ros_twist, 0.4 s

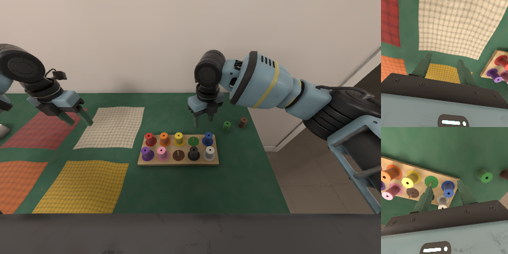R 520 -49 106, 1 1 -100, 50 -86 0, 56. L 495 400 131, 0 0 -100, -3 -100 0, 59. Base. Head 0 52. Camera 198 0 480, 62 0 -79, 0 -100 0

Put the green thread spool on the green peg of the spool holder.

right_twist: {linear: {x: 0.064, y: -0.183, z: -0.005}, angular: {x: -0.01, y: 0.00, z: -0.09}}
right_gripper: {position: 0.059}
left_twist: {linear: {x: 0.000, y: 0.000, z: 0.000}, angular: {x: 0.00, y: 0.00, z: 0.00}}
left_gripper: {position: 0.059}
cmd_vel: {linear: {x: 0.000, y: 0.000}, angular: {z: 0.000}}
head: {pan: 0.00, tilt: 0.00}
